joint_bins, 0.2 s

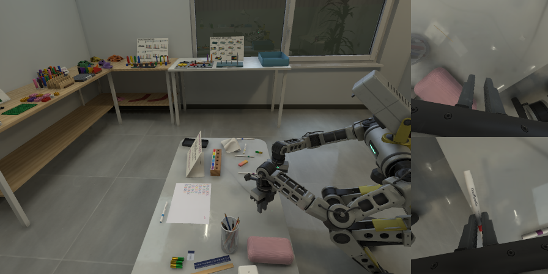R joints 61 11 -60 75 56 -103 -39, 500 -49 53, 0 0 -100, 100 2 0, 10. L joints 68 32 -50 69 62 -107 -13, 554 257 125, 0 0 -100, -64 -77 0, 18. Torso joints 38. Base. Camera 554 1049 919, 26 -83 -49, -96 -28 -4

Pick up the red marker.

128 128 128 128 128 128 128 0 128 127 128 127 128 128 128 41 128 128 128 112
